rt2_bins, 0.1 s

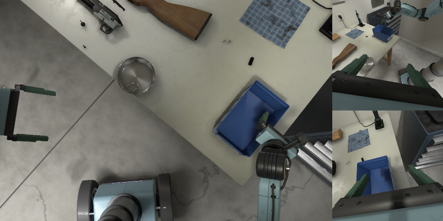R 360 -631 199, 51 -47 -72, -70 -71 -3, 110. L 433 45 379, -12 -83 -54, -94 27 -20, 110. Camera 320 -260 1134, 13 -1 -99, -8 -100 0

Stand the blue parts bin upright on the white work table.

0 123 132 136 128 128 128 0 128 128 128 128 128 128 0
